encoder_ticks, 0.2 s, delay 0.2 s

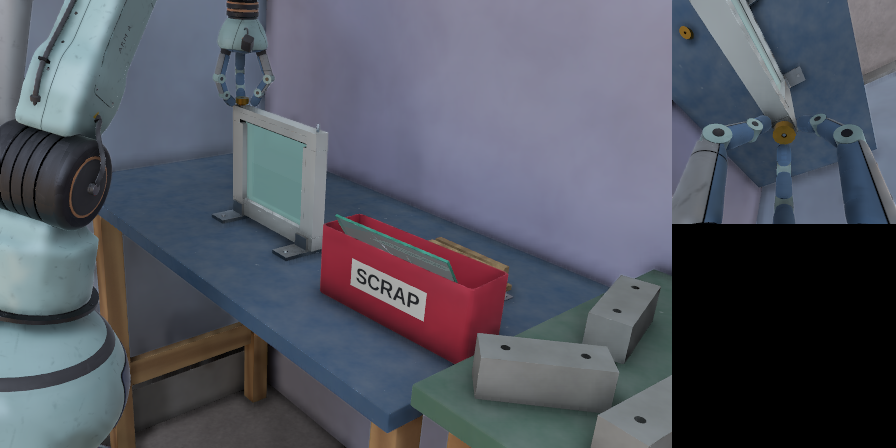R joints -50 18 81 -9 74 -86, 346 384 239, 0 1 -100, -73 68 0, 34, tips 0 -25 147, 22 13 147, -22 13 146. Torso joints 146. Base. Camera -85 -907 512, 42 83 -36, 90 -43 5
1482,2254,2965,1947,2884,1074,34,0,-25,147,22,13,147,-22,13,146,146,0,0,2048

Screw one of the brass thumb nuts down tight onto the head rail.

1482,2256,2962,1947,2889,445,29,0,-20,147,18,10,147,-18,11,146,146,0,0,2048
